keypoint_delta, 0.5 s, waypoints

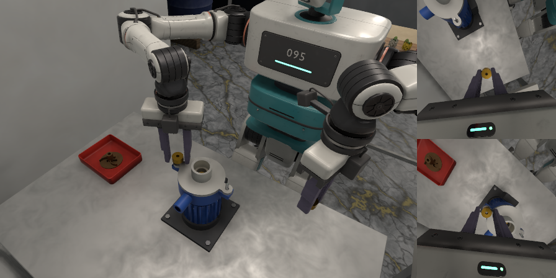R -69 504 455, 0 100 0, 100 0 -10, 39. L 211 446 292, 0 100 0, 78 0 63, 27. Base. Camera 708, 1 69 72, 100 -2 0

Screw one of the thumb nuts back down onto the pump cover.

R500500500539500493461500507 L500500500479499483521499517 B500500500
